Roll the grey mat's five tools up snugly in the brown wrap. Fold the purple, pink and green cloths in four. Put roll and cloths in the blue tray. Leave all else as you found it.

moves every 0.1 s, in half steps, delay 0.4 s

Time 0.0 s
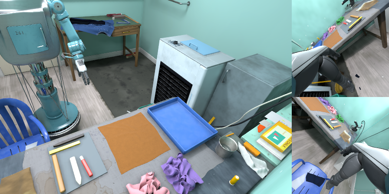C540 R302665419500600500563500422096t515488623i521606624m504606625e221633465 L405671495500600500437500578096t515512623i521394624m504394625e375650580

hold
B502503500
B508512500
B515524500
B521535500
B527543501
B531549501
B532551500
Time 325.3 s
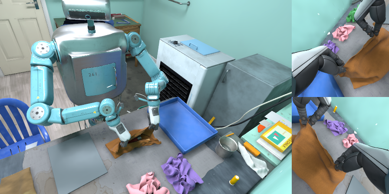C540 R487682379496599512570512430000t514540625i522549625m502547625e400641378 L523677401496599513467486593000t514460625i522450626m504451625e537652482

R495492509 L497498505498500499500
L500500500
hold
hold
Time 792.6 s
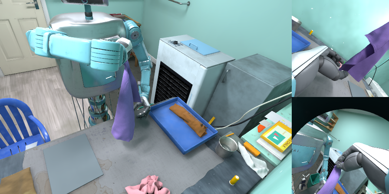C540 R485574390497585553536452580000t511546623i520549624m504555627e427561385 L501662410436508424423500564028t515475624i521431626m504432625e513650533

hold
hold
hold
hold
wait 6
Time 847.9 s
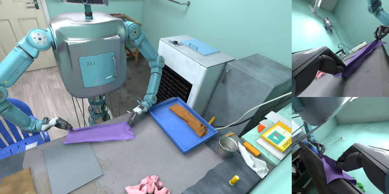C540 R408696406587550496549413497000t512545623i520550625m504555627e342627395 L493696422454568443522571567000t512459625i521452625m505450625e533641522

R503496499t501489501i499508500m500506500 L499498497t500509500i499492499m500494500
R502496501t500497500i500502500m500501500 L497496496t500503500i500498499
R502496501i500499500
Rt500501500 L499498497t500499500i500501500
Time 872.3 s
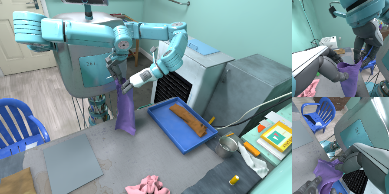C540 R479612411532594488434531569000t514538625i522548625m506548626e416550384 L492610399457582538567500574040t515480624i521426625m504425625e547568466

hold
Lt500493499i500506499m500504499
Lt500500501i500502500m500501501
Lt500497499i500503499m500501500
Lt501490497i500507498m500503499
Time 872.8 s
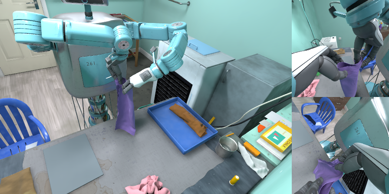C540 R479612411531594488434531569000t514538625i522548625m506548626e416550384 L492610399457582538567500574029t515473623i521431625m504428625e547568466

Lt502480494i499514496m500507498
Lt502481494i499513496m500507498
Lm500505499
Lt501491497i500507498m500504499
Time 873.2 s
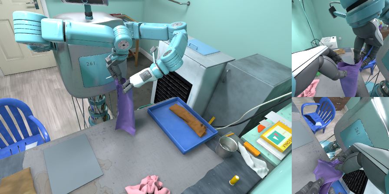C540 R479612411532594488434531569000t514538625i522548625m506548626e416550384 L492610399457582538567500574024t515471624i521434625m504431625e547568466

Lm500504499
Lt501490497i500509498
Lt501490496i500510497m500504499
Lt501489496m500504500
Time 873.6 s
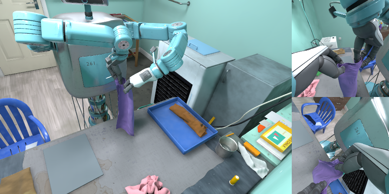C540 R479612411532594488434531569000t514538625i522548625m506548626e416550384 L492610399457582538567500574002t516458620i520443622m504437623e547568466

Lt501488495i499511496
hold
Lt501487495i499512496m500503499
hold
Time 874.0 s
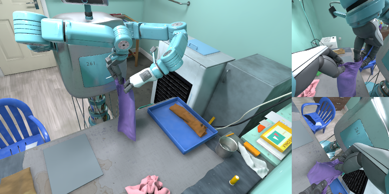C540 R479612411532594488434531569000t514538625i522548625m506548626e416550384 L492610399457582538567500574000t516457621i521443624m504441623e547568466

Li500513495m500503499
Lt502486494m500503499
Li499513495
Lt501486494
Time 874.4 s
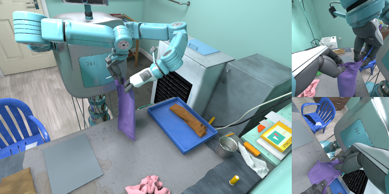C540 R479612411532594488434531569000t514538625i522548625m506548626e416550384 L492610399457582538567500574000t516457621i521443624m504443623e547568466

hold
Li499513495m500503499
hold
Lt502485494
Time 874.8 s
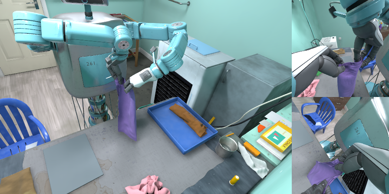C540 R479612411532594488434531569000t514538625i522548625m506548626e416550384 L492610399457582538567500574000t516457621i521444624m504444623e547568466

Li499514495
Lm501503499
hold
Lt502484493m500504498
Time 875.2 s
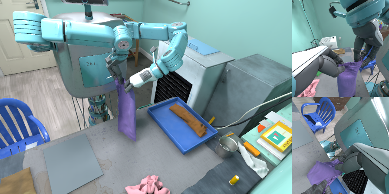C540 R479612411532594488434531569000t514538625i522548625m506548626e416550384 L492610399457582538567500574000t516457621i521444625m504444623e547568466

Li499515494
hold
hold
Lm501504499
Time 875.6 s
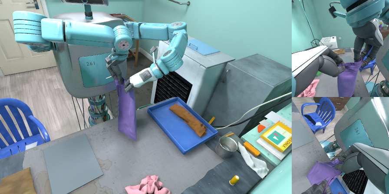C540 R479612411532594488434531569000t514538625i522548625m506548626e416550384 L492610399457582538567500574000t516457622i521444625m504444624e547568466

hold
hold
Lt502484493
Lm500504498
hold
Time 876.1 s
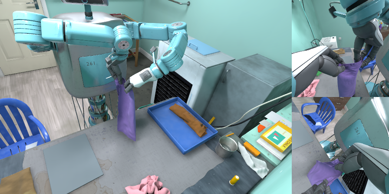C540 R479612411532594488434531569000t514538625i522548625m506548626e416550384 L492610399457582538567500574000t516456622i523445625m504444623e547568466

hold
hold
hold
hold
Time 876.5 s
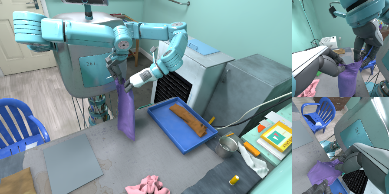C540 R479612411532594488434531569000t514538625i522548625m506548626e416550384 L492610399457582538567500574000t516456622i523445625m505445624e547568466

hold
hold
R504488505501502498500 L508490507497496501500
R509476508503506495500 L516478516496490503500
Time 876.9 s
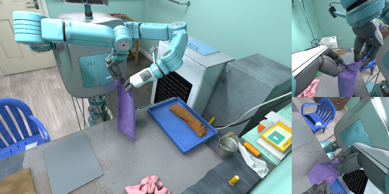C540 R479612411532594488434531569000t514538625i522548625m506548626e416550384 L492610399457582538567500574000t516456622i523445625m504445624e547568466

R515468513504508493500 L526470524496486503500
R517464514505510491500 L528466527494486503500
R519462515507512492500 L530466528494486503500
R519464515507512492500 L530468528494484503500
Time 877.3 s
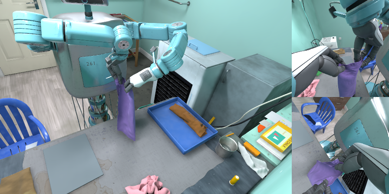C540 R479611411532594488435531569000t514538625i522548625m506548626e416550384 L492610399457582538566501575000t516456622i523445625m504445624e548568467

R521468516505512491500 L532470529494484503500
R522470517506512490500 L533470530494484503500
R524474518506514490500 L534476533494484503500
R526480519506514490500 L534482533492484502500
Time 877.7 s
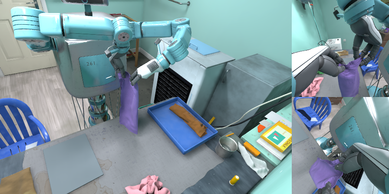C540 R483604414536593489442531575000t514538625i522548625m506548626e416548385 L498603404452582529558505581000t516456622i523445625m504445624e553566478

R527486522508514491500e502490508 L538488535493484501500
R528490523509514489500 L537490537495484502500
R531494522507516488500 L537492537495486502500
R531494522507516488500t503526489 L537494537495486502500
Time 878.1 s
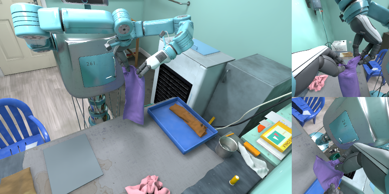C540 R488597418541590489451532581000t515538625i522548625m506548626e416546386 L504597410447583519548511587000t516456622i523445625m504445624e557565491

R530494524507514488500 L538494538493486501500
R532496525509514489500 L538496538493486501500
R532496525509516489500 L537496537495486502500
R533496523509516489500 L537496537496488500500
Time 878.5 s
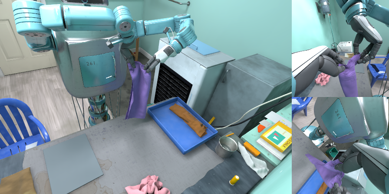C540 R494595423547588489463531588000t515538625i522549625m506548626e417544388 L512594418444583508537516591000t516456622i523445625m504445624e559567505

R533496523507516488500 L537496537494488499500
R534498526507516488500 L536496538494488499500
R534500526507516488500 L536498538495486502500
R534500526510516487500 L536498538495486502500
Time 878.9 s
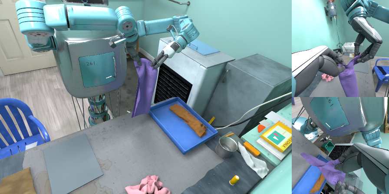C540 R500594427552585489474528592000t515538625i522549625m506548626e419544389 L519594424443583499528520594000t516456622i523445625m504445624e559571518

R535498524508516486500 L536500538494486499500
R535500524508516486500 L536500538494486499500
R535500524507518488500 L536500538494486499500
R535500524507518488500 L536500538494486499500
